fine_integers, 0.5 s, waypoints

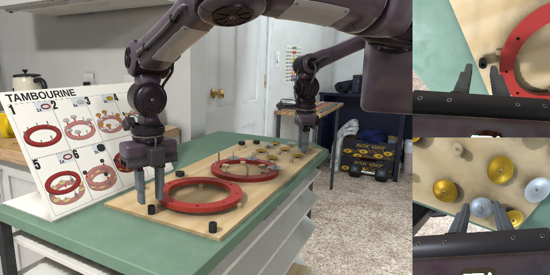R 362 -315 35, 0 0 -100, 50 -87 0, 39. L 492 356 52, 0 0 -100, -42 -91 0, 30. Base. Camera 24 887 334, 51 -83 -22, -85 -52 0
36194,-31490,3463,30338,8128,-5,3928,49159,35571,5160,-30671,6779,-2,3000,0,0,0

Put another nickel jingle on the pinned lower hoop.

36217,-30656,7512,30342,8136,-19,2920,49172,35553,5157,-30670,6781,-2,3000,4,-3,-3
